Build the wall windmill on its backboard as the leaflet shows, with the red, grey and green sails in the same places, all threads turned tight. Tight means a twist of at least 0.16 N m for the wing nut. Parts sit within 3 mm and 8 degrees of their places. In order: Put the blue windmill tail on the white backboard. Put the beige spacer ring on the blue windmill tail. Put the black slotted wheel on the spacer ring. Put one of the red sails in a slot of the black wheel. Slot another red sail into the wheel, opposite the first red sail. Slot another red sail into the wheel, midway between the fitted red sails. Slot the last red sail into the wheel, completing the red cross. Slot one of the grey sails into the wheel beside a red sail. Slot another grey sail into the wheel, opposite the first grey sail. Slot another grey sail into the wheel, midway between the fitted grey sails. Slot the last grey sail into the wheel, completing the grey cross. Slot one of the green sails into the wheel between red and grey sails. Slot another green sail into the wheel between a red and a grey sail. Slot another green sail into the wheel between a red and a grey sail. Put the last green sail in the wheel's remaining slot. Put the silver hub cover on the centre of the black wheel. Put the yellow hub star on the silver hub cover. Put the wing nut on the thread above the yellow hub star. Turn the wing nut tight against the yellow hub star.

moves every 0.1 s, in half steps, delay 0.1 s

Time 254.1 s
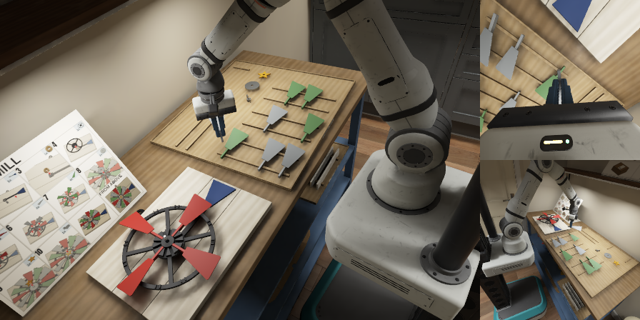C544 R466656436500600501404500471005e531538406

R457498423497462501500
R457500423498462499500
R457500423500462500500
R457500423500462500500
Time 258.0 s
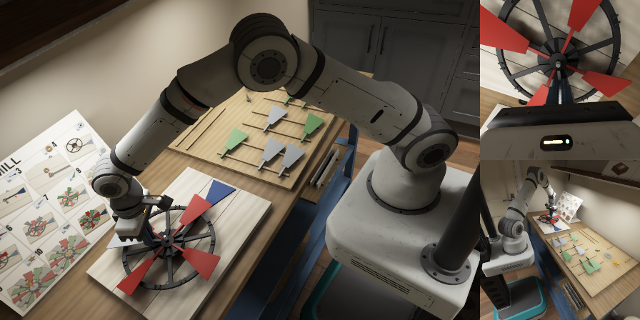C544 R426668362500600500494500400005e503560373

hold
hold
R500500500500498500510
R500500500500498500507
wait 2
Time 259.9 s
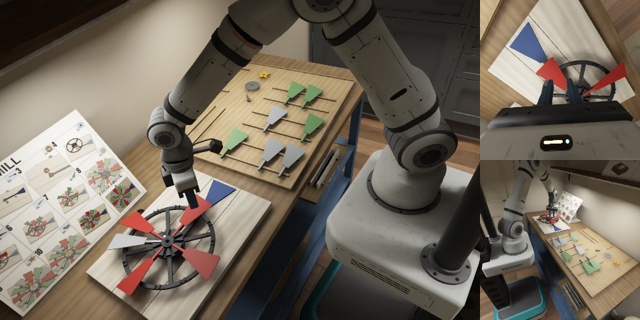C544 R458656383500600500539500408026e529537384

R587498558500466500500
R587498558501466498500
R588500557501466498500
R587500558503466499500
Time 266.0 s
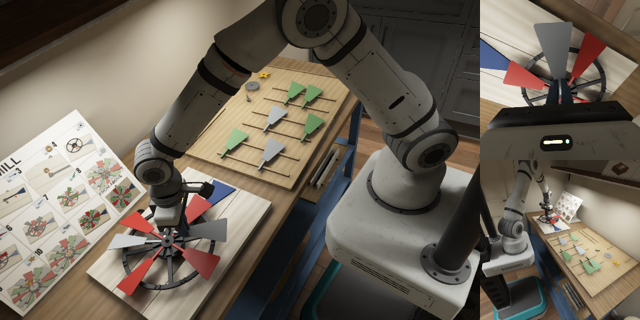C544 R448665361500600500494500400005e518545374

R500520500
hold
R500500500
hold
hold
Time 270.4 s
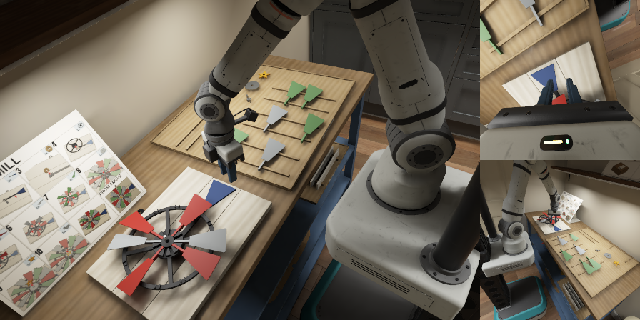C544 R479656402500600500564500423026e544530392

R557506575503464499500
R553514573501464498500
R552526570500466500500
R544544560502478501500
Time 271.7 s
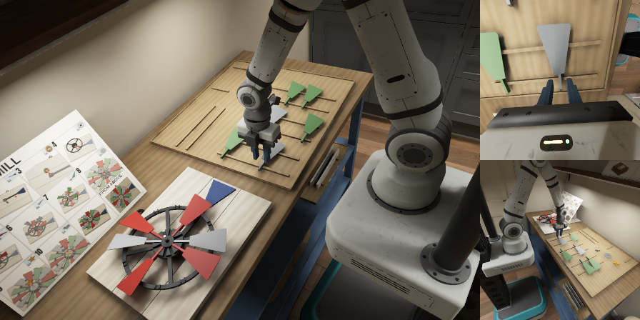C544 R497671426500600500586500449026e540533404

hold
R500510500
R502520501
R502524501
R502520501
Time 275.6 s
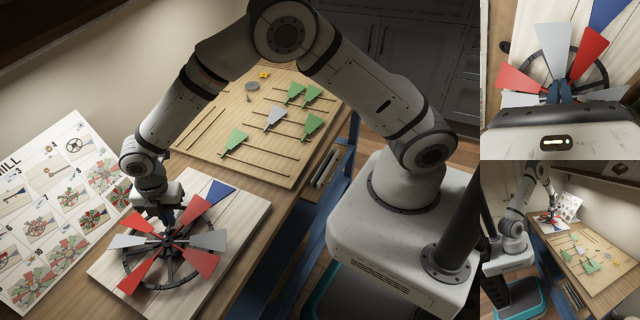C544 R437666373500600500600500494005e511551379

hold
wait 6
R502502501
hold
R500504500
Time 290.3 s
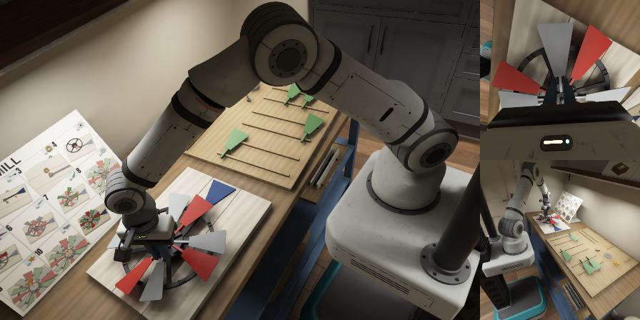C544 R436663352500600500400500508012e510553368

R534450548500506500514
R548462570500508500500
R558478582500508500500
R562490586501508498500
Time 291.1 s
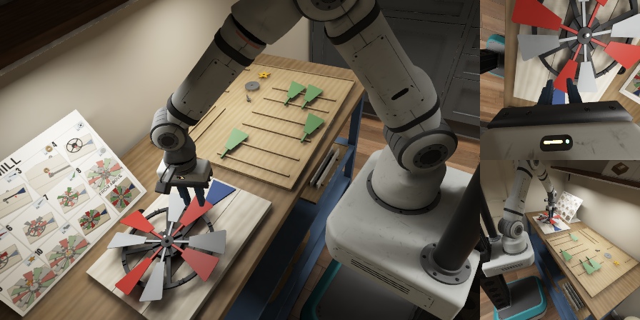C544 R459656384499600500402499519026e529537384

R561500588501508498500
R560500590501508498500
R561498588502508501500
R563498589502508501500
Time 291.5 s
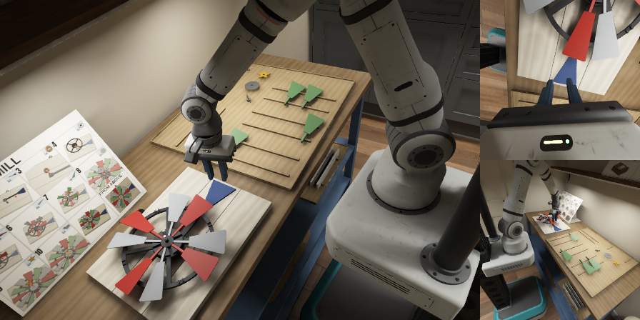C544 R474656405499600500403499525026e538532392

R563500589501508498500
R562500591501508498500
R560500590501508498500
R561500588503508499500
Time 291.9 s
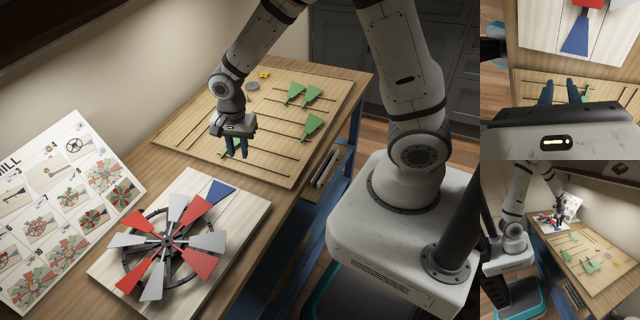C544 R487656424500600499405500531026e545530398

R563500589503508499500
R562498591500508500500
R562498591500508500500
R562500591503508499500
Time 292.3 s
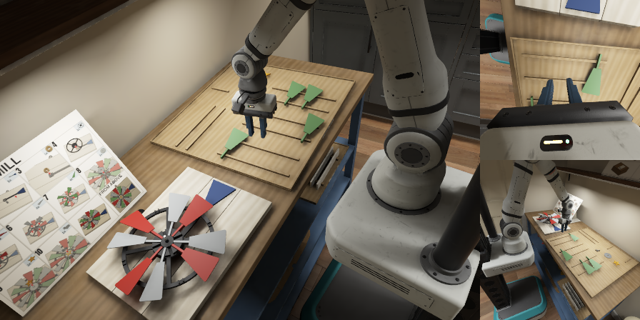C544 R499656441499600499407500536026e551529405

R560500590503508499500
R562500591501508498500
R562500591501508498500
R562500591501508498500
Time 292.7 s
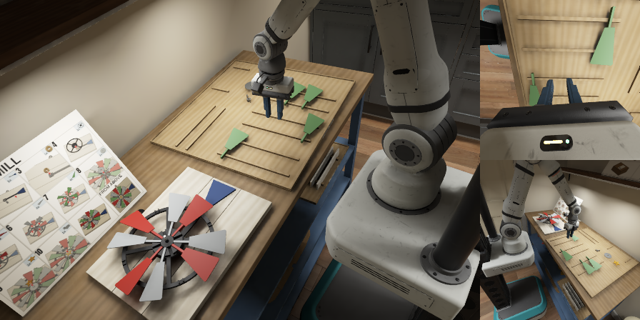C544 R514656462500600499409500542026e555530412

R562500591503508499500
R562502591503508499500
R562506591501508498500
R560516590501508498500
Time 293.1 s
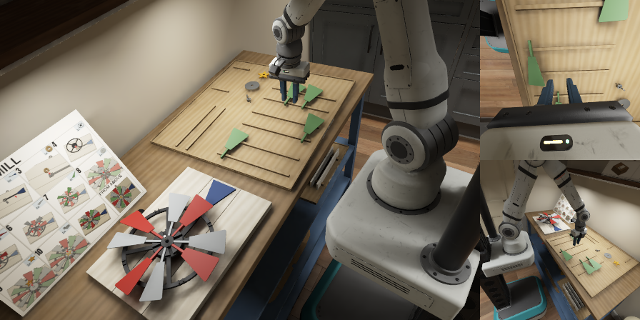C544 R526656478500600500412500547026e559532421

R558528586500508500500
R548546570
R536560553
R519556529
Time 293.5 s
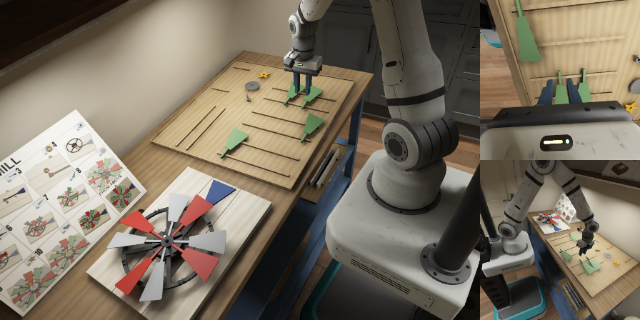C544 R536665493499600499413500550026e560539435

R507542512503500499500
R501522503
R500508500
hold
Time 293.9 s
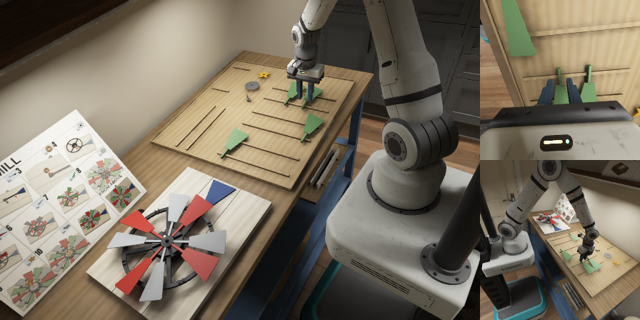C544 R537671495500600500413500550026e559542439

hold
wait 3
R502510501
R502520501
R502524501
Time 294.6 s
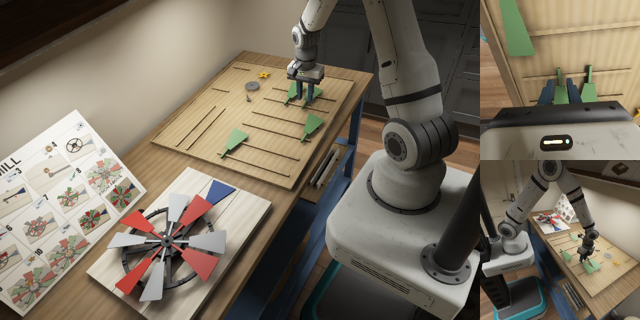C544 R537674495500600500413500550026e559543440

R500520500500502500500
R500512500
hold
hold
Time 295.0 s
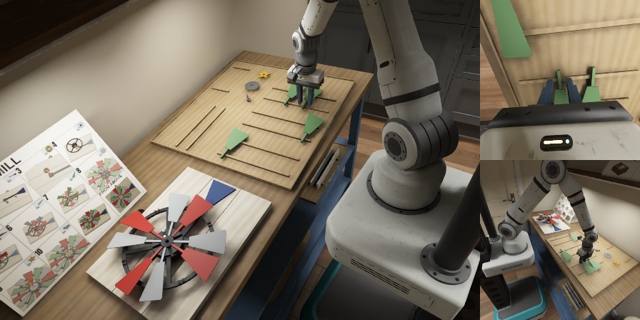C544 R537676495500600500414500551026e558544442

R500498500500500500474
hold
hold
hold
hold
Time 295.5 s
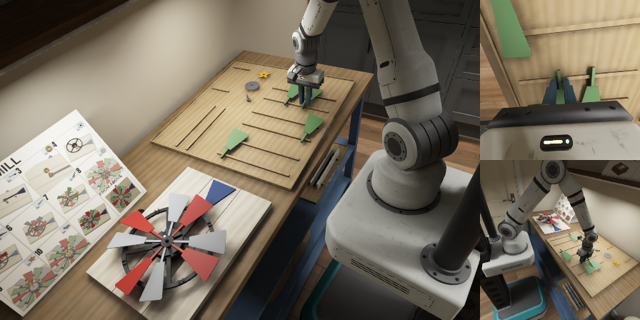C544 R537676495500600500414500551006e558544442

hold
hold
hold
R501480498
R499456497500496500500
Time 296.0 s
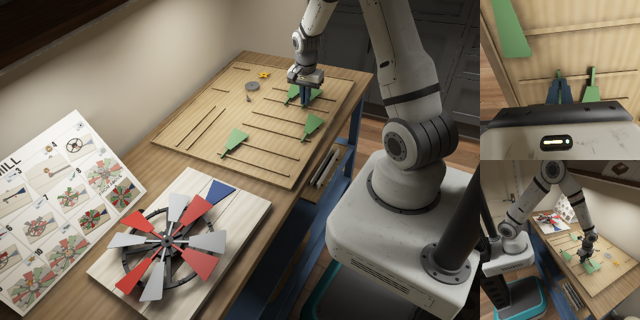C544 R537675495500600500414500551005e558543441

R491434487500482500500
R479424474500468500500
R464434455500462500500
R452452439500462500500
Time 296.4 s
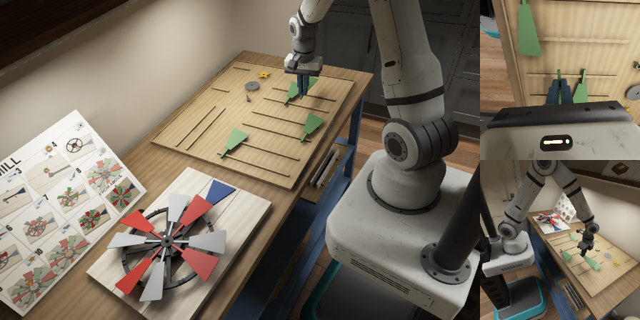C544 R532659488500600501404499530005e560536430

R443470430498462499500
R441482426498460499500
R439492425500460500500
R440498423499462502500
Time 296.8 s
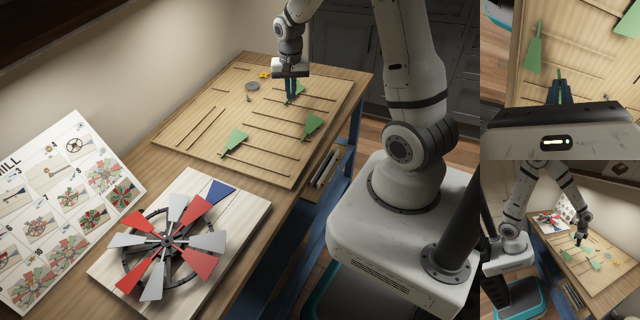C544 R519656472500600501400500501005e557532419

R440498423499462502500
R440500423500462500500
R440500423500462500500
R439500425497460501500
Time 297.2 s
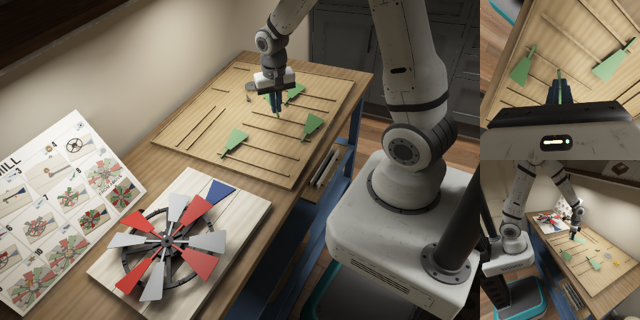C544 R508656458500600501403501476005e553531412

R439500425497460501500
R440500423499462502500
R438500423499462502500
R440500423500462500500
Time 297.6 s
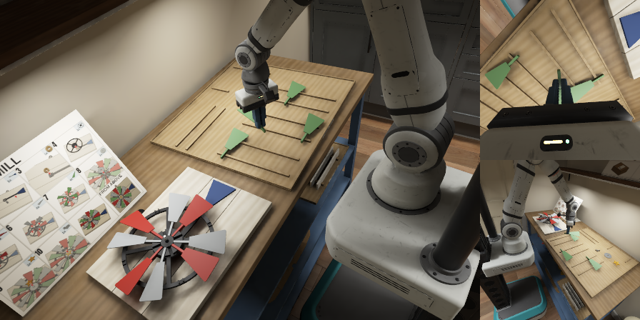C544 R493656440500600500416500446005e548530406

R439500425500460500500
R439500425499460502500
R440500423497462501500
R440500423497462501500
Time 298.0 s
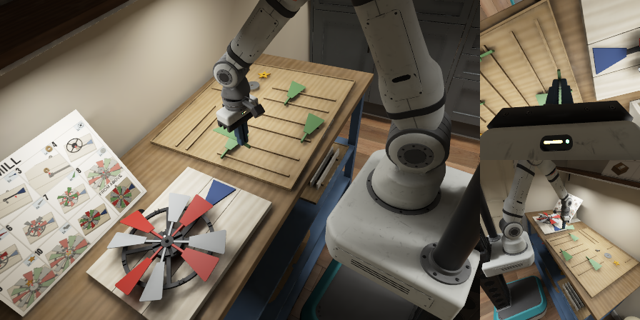C544 R482656426500600500433500426005e542532400

R438500423500462500500
R440500423500460500500
R440498423499460502500
R439500425497462501500
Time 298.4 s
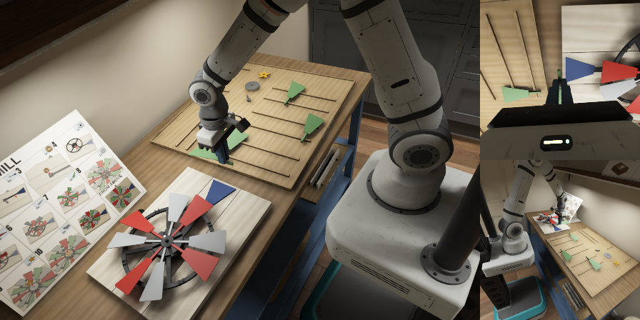C544 R469656409500600501457501410005e535534394

R439500425499462502500
R440500423500462500500
R441498424500460500500
R441500424499460502500
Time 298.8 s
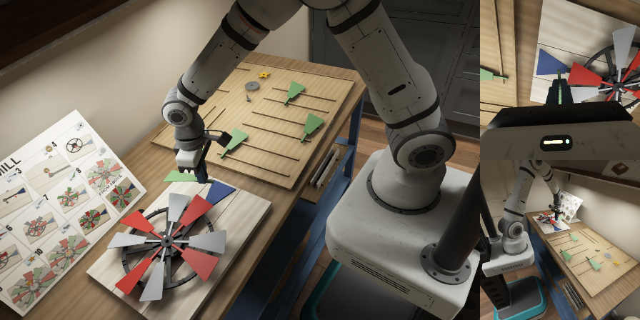C544 R454656391500600501489501401005e527538388

R441500424497462501500
R440500423497462501500
R440500423500460500500
R441500424500460500500
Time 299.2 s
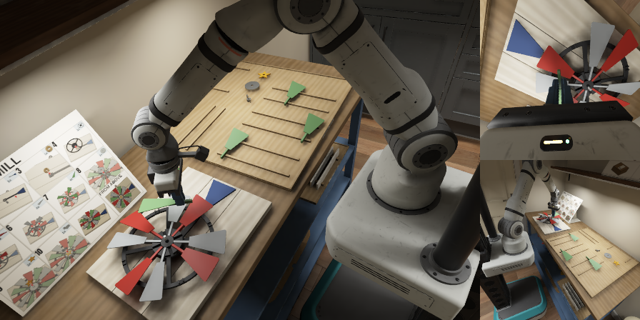C544 R441656375501600500518500402005e518544381

R441502424499462502500
R442508427499464502500
R446522433499472502500
R453538441499480502500
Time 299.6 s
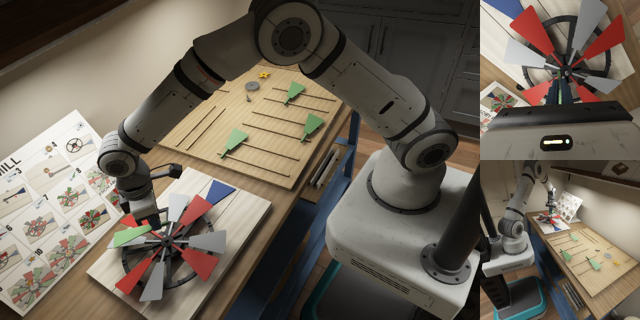C544 R429659360500600500541500409005e509553374

R471544464
R488538488
R498522499500500500500
hold
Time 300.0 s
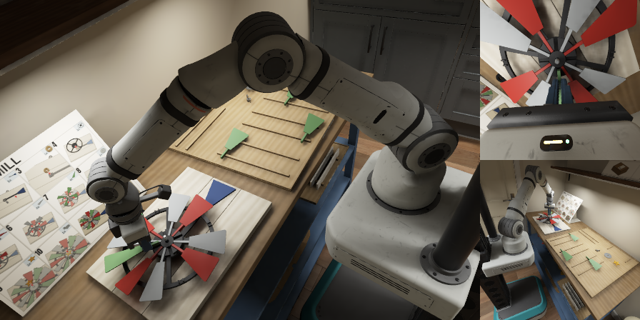C544 R427666357500600500543500410005e504559371

hold
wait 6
R500500500
R499502502500502500500
R498504504500504500500
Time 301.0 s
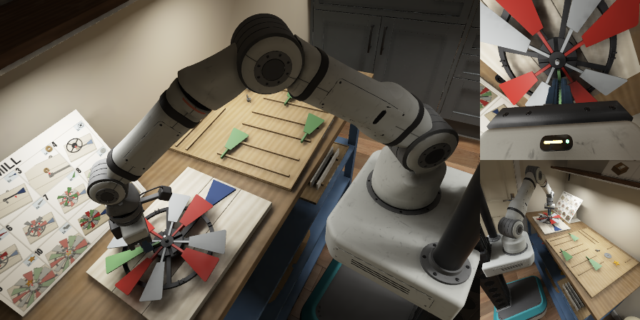C544 R426666357500600500543500410005e504559371

R499506502
R500506500
R502506501
R504506502
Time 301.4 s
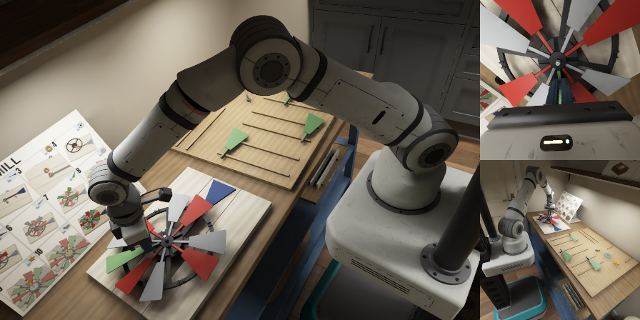C544 R426668357500600500541500409005e504560371

hold
R502502501
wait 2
R500500500
hold
R501500498500498500500
R502500496499492502500
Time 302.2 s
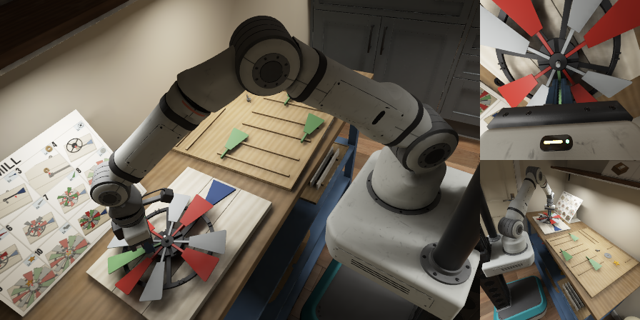C544 R427668357500600500542500409005e504560371

R502498496499490502500
hold
hold
hold
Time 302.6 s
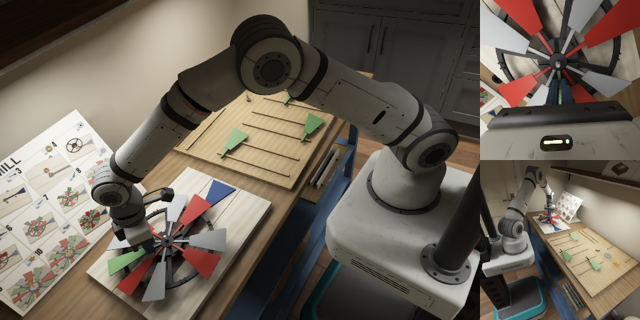C544 R427668357500600500546500411005e504559371

R500500500500500500510
R500500500500500500507
hold
hold
hold
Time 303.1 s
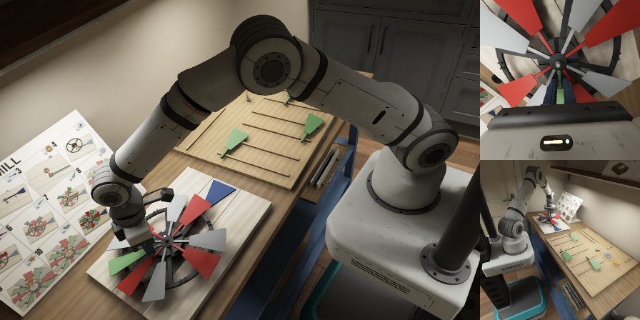C544 R427668357500600500546500411012e504559371

hold
R500480500
R504460504
R517448524500496500500
R532450549500492500514
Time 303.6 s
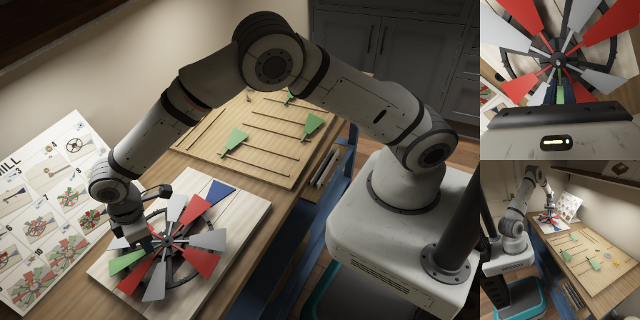C544 R428663358500600500546500411012e507555372

R545462571500492500500
R554478585501492498500
R559490589501490498500
R558496591500488500500
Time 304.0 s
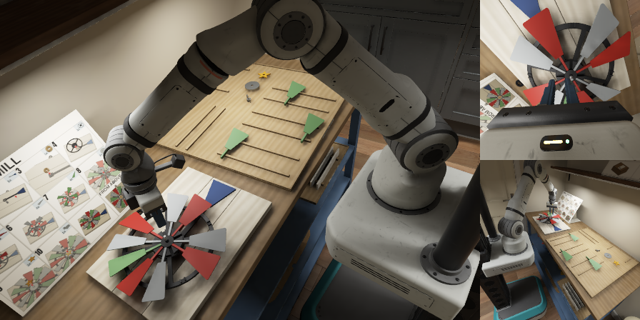C544 R439656375500600500553500415026e516546380

R560498592500490500500
R560500592503490499500
R559500589503490499500
R559500589500490500500
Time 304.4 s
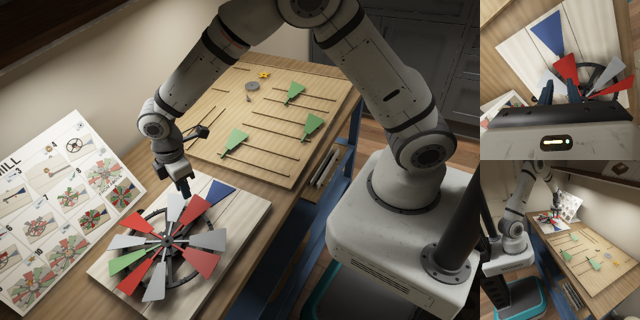C544 R452656395500600500559500420026e525540389

R560500592500490500500
R560500592502490501500
R559500589503490499500
R559498589501490498500
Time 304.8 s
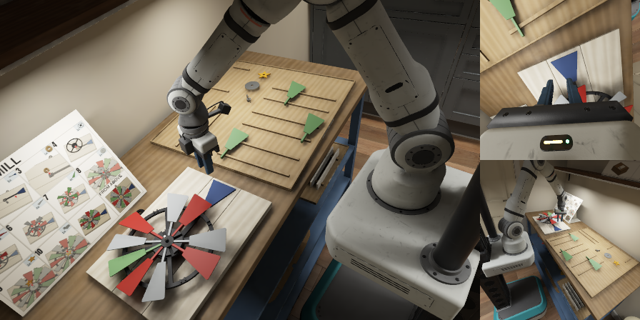C544 R463656412499600500565500424026e532536397

R560500592501490498500
R560500592502490501500
R558498591502490501500
R558498591501490498500
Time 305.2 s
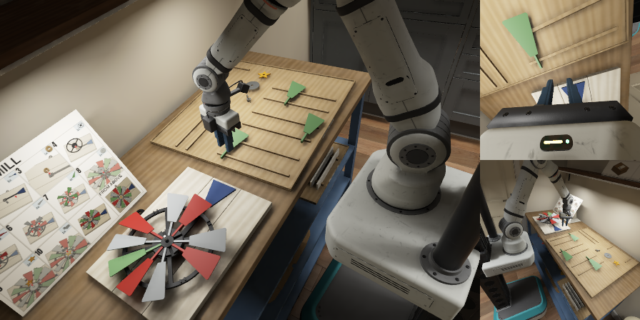C544 R476656431499600499570500429026e539534404

R560500592501490498500
R560500592503490499500
R560500590502490501500
R559500589500490500500
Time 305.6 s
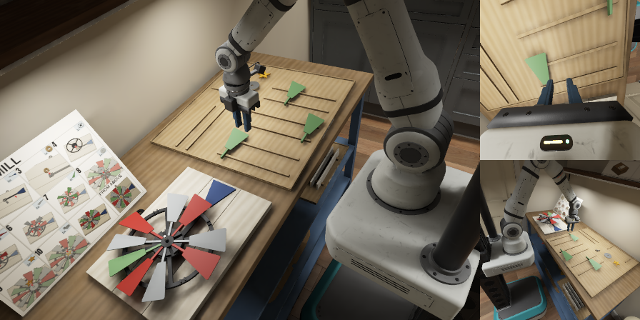C544 R489656451500600500576500434026e544534412

R558500591501490498500
R560498592503490499500
R560500592503490499500
R560500592503490499500
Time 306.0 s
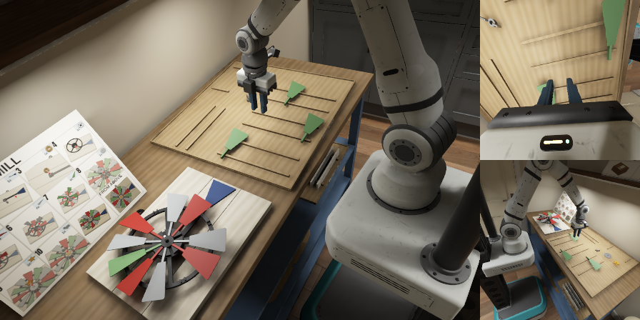C544 R501656470500600499580500440026e549535421

R558502591501490498500
R559506589500490500500
R559516589502490501500
R557528584503490499500
